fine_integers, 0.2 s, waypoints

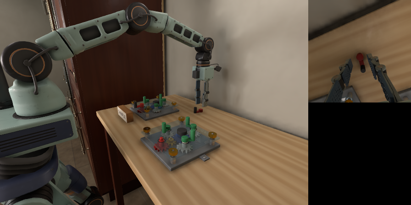R 705 -63 58, 0 -1 -100, -20 -98 1, 43. Base. Camera 61 -583 332, 52 79 -32, 82 -56 -4
70509,-6280,5840,31166,-3078,28,4279,0,0,0

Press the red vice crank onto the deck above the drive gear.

70508,-6279,3540,31164,-3087,44,3757,6,12,1
